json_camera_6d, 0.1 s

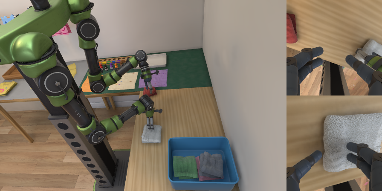R 58 198 1304, 14 86 49, -13 51 -85, 46, tips 0 -32 146, 12 31 147, -12 30 147. L 46 -43 1328, 19 77 61, 23 56 -79, 42, tips 0 30 145, 12 -29 147, -12 -29 147. Base. Camera 1062, -17 -73 -66
{"right": {"position": [0.058, 0.198, 1.304], "rotation": [0.981, -0.056, -0.184, -0.131, 0.506, -0.852], "gripper": 0.046, "thumb": [0.000, -0.032, 0.146], "index": [0.012, 0.031, 0.147], "middle": [-0.012, 0.030, 0.147]}, "left": {"position": [0.046, -0.043, 1.328], "rotation": [0.955, -0.287, 0.073, 0.230, 0.565, -0.793], "gripper": 0.042, "thumb": [0.000, 0.030, 0.145], "index": [0.012, -0.029, 0.147], "middle": [-0.012, -0.029, 0.147]}, "base": [0.000, 0.000, 0.000]}

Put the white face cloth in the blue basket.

{"right": {"position": [0.060, 0.208, 1.314], "rotation": [0.981, -0.056, -0.184, -0.131, 0.506, -0.853], "gripper": 0.046, "thumb": [0.000, -0.032, 0.146], "index": [0.012, 0.031, 0.147], "middle": [-0.012, 0.030, 0.147]}, "left": {"position": [0.046, -0.043, 1.328], "rotation": [0.955, -0.288, 0.072, 0.230, 0.565, -0.792], "gripper": 0.042, "thumb": [0.000, 0.031, 0.145], "index": [0.012, -0.029, 0.147], "middle": [-0.012, -0.029, 0.147]}, "base": [0.000, 0.000, 0.000]}
